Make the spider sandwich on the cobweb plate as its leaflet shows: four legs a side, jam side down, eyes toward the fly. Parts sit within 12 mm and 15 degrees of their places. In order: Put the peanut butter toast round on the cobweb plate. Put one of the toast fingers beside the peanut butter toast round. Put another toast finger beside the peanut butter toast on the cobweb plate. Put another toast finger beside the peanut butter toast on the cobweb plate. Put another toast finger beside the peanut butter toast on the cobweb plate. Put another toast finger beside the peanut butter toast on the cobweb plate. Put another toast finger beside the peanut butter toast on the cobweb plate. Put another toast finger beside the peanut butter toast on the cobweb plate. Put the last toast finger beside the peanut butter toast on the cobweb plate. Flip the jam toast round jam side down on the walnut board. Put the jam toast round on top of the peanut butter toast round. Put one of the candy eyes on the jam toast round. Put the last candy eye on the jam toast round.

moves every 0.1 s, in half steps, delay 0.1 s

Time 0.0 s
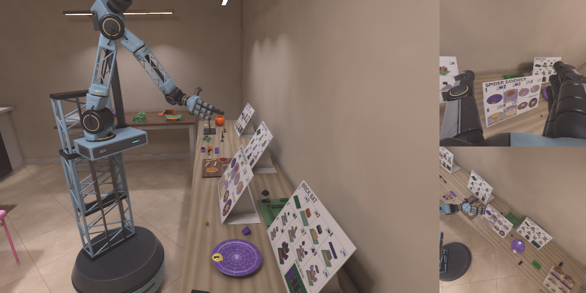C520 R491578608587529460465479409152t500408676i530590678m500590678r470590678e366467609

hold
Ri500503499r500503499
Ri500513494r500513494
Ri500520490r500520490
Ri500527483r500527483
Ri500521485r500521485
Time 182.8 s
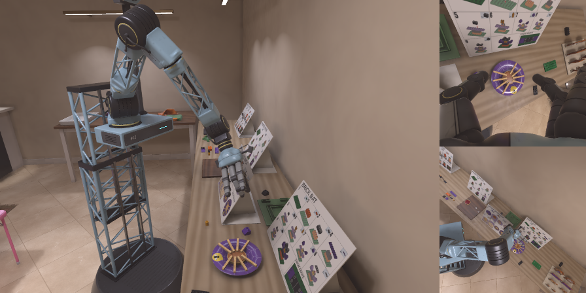C520 R519626482536581455474462411094t500437676i530625657m500554678r470623659e430478494

R484438588490464518500r500505496
R487442588490464518500r500505496
R487448588490462518500
R488454586492462517500r500502498
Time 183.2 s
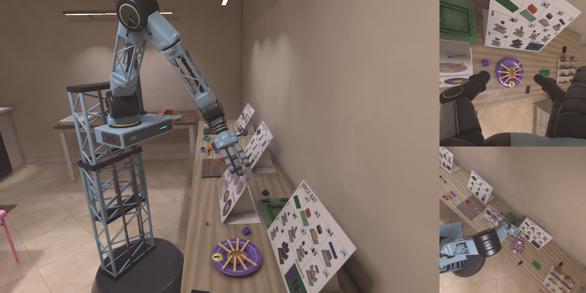C520 R516613502537583458506453412091t500441676i530624658m500556678r470624658e427460513

R488460586490464516500
R489462585490464516500e488460561
R491466586490462516500
R489468585490462516500
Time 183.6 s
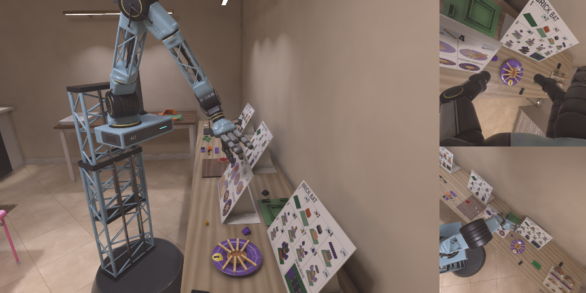C520 R513606517538584461530449419091t500441676i530624658m500556678r470625657e425453523

R489470585489462514500
R492472585489464514500
R492478585489462514500
R494484584490462513500
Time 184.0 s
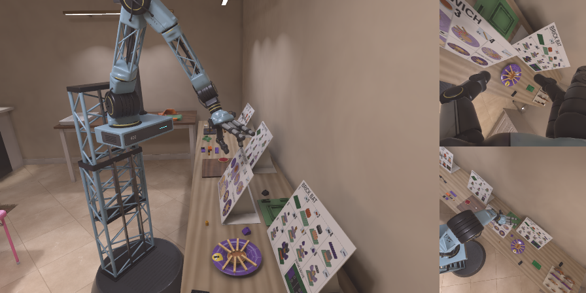C520 R511600536540585465557447437091t500441676i530624658m500556678r470625657e422446538

R492488582490462513500
R494492584489462511500e500492525
R495494582489462511500
R494498581490462510500
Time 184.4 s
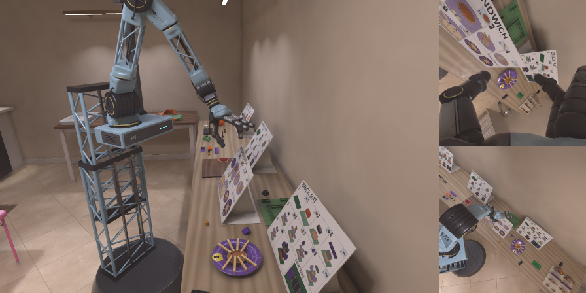C520 R510598551542585469573448457091t500441676i530624658m500556678r470625657e421444543

R495498579489462509500
R495500582489462509500
R497502583489462509500
R495506582489462509500
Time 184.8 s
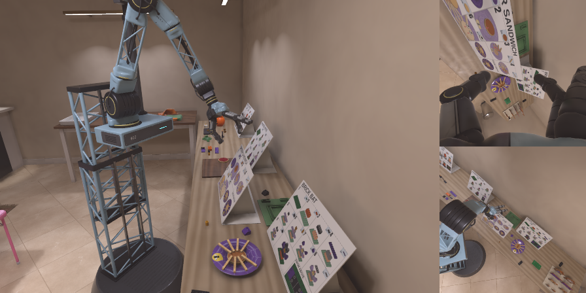C520 R509598570544586474586451485091t500441676i530624658m500556678r470625657e424444549

R495508582487462507500
R497510581487462507500e535514510
R498514582489460506500
R498516579489460506500
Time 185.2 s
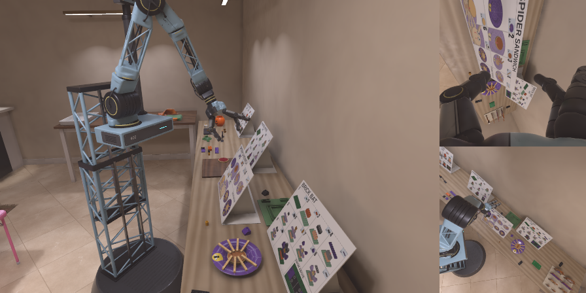C520 R508599584546586477589455510091t500441676i530624658m500556678r470625657e429445551

R497518581489460506500
R498518582487462504500
R498522582487462504500
R497524583489462503500
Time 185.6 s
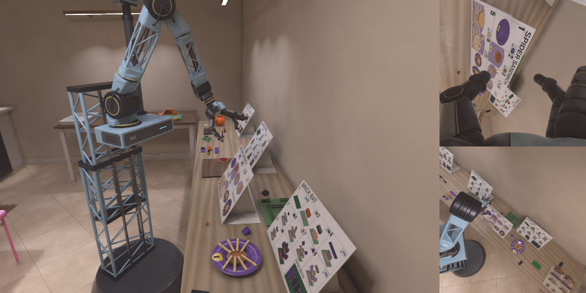C520 R508603601549586483584460538091t500441676i530624658m500556678r470625657e438449554

R495528582489460503500
R497532583487460502500e562538525
R498534582487460502500
R498538585489460500500
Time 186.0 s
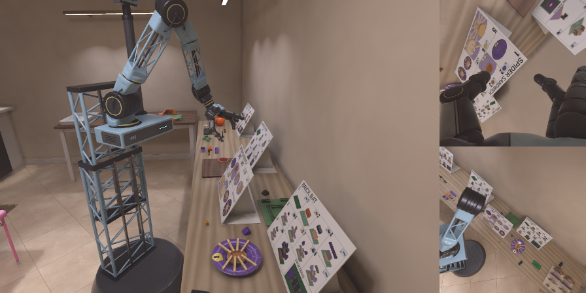C520 R507610619551585489568467565091t500441676i530624658m500556678r470625657e452458561

R497540583489460500500
R495542585489460500500
R497542583489460500500
R495546585489460500500e556552546
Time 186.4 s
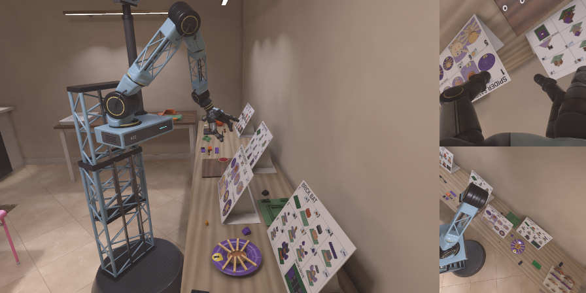C520 R507617635553585496550473582091t500441676i530624658m500556678r470625657e461464568

R495550585489462497500e557558550
R495554585489460497500e554560553
R497556586490460499500
R495560585490460499500
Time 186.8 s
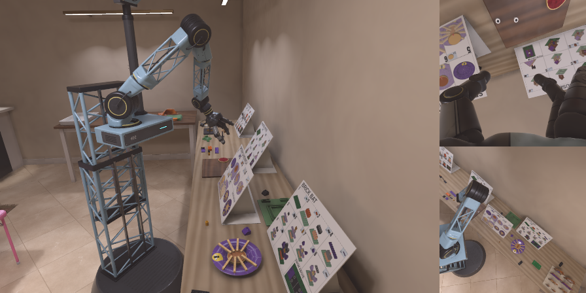C520 R506628652553584503525481595091t500441676i530624658m500556678r470625657e472475579

R495564585491460497500
R495568585491460497500
R495570585491462497500e536572563
R494574584491462497500e535574562
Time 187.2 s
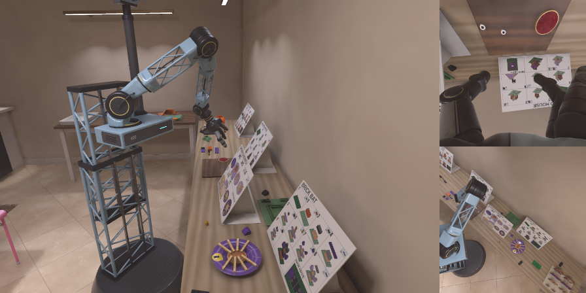C520 R505641669553584511498488599091t500441676i530624658m500556678r470625657e480488593

R494578581491462497500e529578565
R495582579491462497500e525576563
R494586578493464499500e520580562
R495584571494468500500e517576556
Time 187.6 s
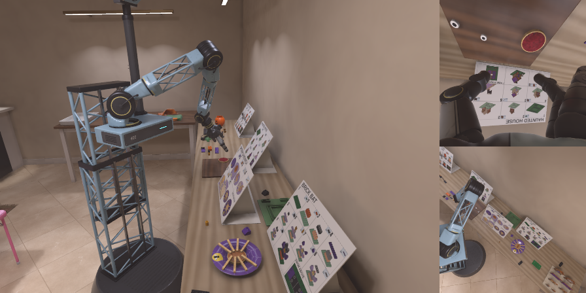C520 R504657686550585518473495596091t500441676i530624658m500556678r470625657e485503606

R495578559494472500500e513570549
R496564547496478499500e509560540
R496554535497484500500e506550531
R499538524499488499500e506536517
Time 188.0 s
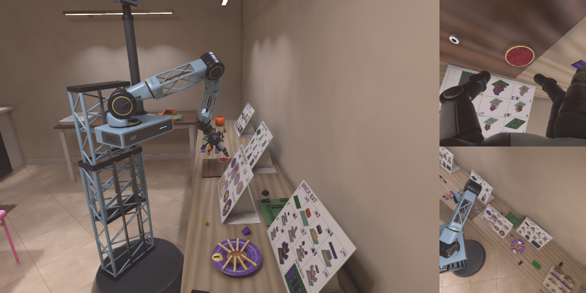C520 R503672698547585523456500590091t500441676i530624658m500556678r470625657e488517618

R499524513
R500512503500498500500
R500504500
hold
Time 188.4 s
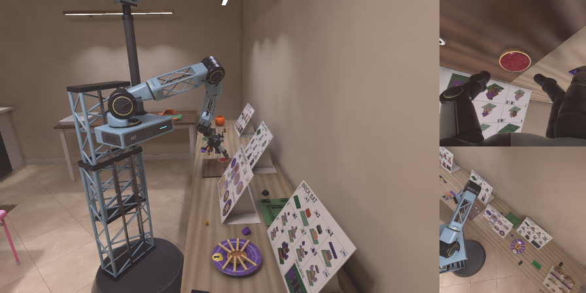C520 R502677700545586524452500588091t500441676i530624658m500556678r470625657e488522621

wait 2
R500504500
R499512501
R499522504
R499530507
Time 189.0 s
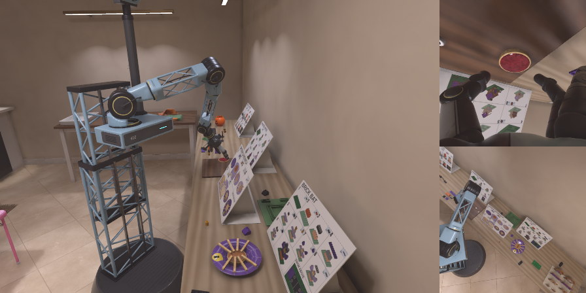C520 R502679701545586524452500588091t500441676i530624658m500556678r470625657e488524622

R497534506
R496534504
R500526503
R499520501e506524500
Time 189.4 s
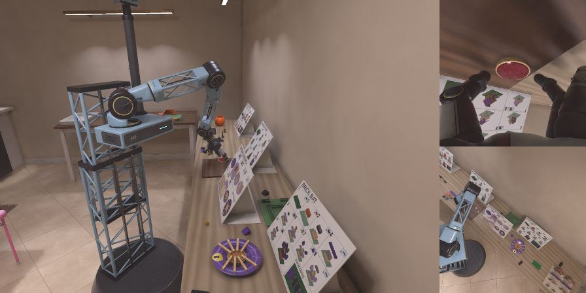C520 R502685702545586524452500588091t500441676i530624658m500556678r470625657e489530624

R500512500
hold
R499506499
hold
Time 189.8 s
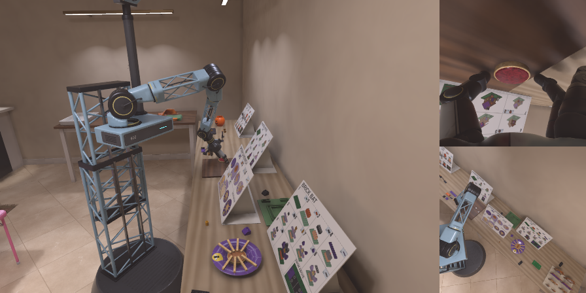C520 R502687702546586525452500588091t500441676i530624658m500556678r470625657e490532624

hold
R499502499t500503500m500496500
R499500499t500506500m500493500
Rt500510500m500489500
Rt500511500m500488500
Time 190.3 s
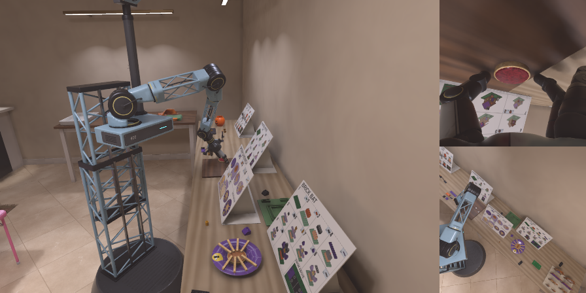C520 R502687702546586525452500588088t500443676i530624658m500554678r470625657e490532623

Rt500511500m500488500
R500500500t500512500m500488500
Rt500501500m500498500r500499501
R500500500t500501499i500498502m500496499r500495504
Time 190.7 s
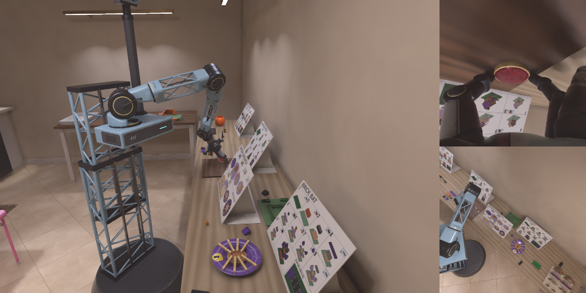C520 R502687702546586524452500588070t500451676i530624658m500545678r470625657e489531624

Ri500496504r500493506
Ri500495504r500492506
R499496499i500496503r500492506
R499492499t500503500i500496503r500494505
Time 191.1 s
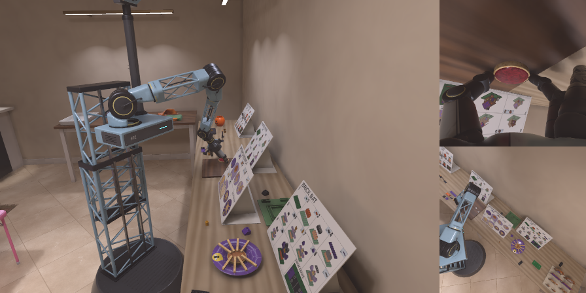C520 R502687702545586524452500588071t500449676i530618663m500544678r470616664e489531624

R500484500t500504500i500495504m500496500r500495503
R500474500
R500464500
R500460500e494466492
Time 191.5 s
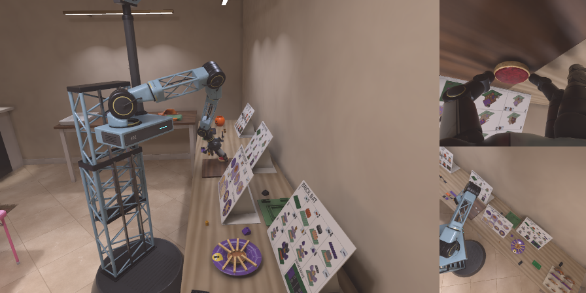C520 R502683702545586525452500588071t500450676i530614666m500544678r470610668e489529623

R500464500e496472490
R500476500
R500488500
hold
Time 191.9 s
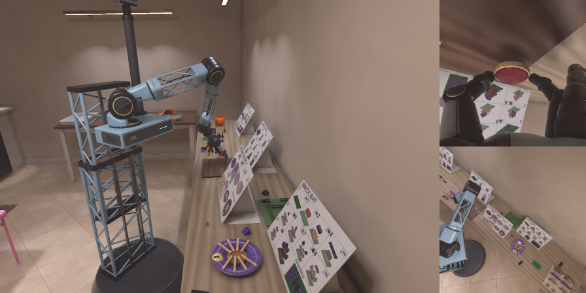C520 R502677702545586525452500588071t500450676i530613666m500545678r470610667e488523622

hold
hold
R497500500500496500500
R494500500500492500500
R490498499500486500500
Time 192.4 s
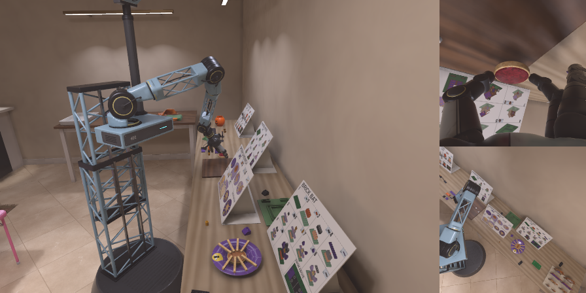C520 R501677702545586526450500587071t500450676i530613666m500545678r470610667e488522621

R487498499500478500500
R483500500500470500500
R479502502500466500500
R476500502501462501500
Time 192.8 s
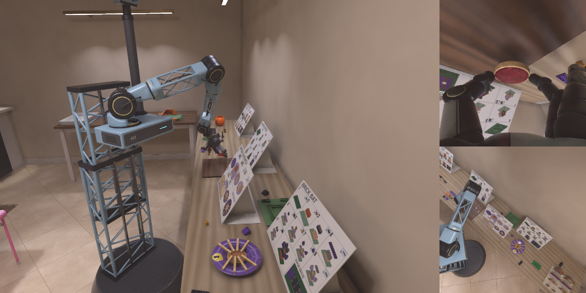C520 R498677703539586533435501576071t500450676i530613666m500545678r470611667e488521619

R476500502501460501500e496482496
R476500502500460500500e486472511
R476500504500460500500e487478513
R476502502500460500500e497488497
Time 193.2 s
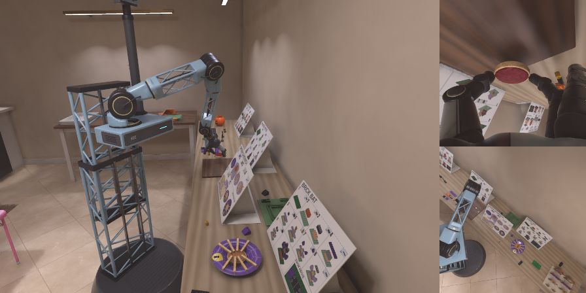C520 R494677703530586542418501558071t500450676i530613666m500545678r470611667e487518619

R480500500501460501500e500490492
R477500503501460501500e501494490
R477498506500460500500e500496494
R477500503500460500500e506502486
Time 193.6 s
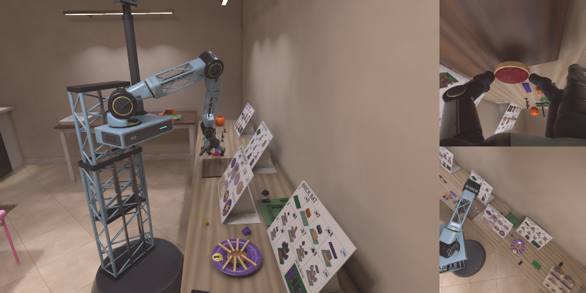C520 R489677704517586549406500533071t500450676i530613666m500545678r470611667e486515619

R479500502500460500500e510506482
R477502503501460501500e511510480
R477500506501460501500e514514474
R476500504500460500500e515518473
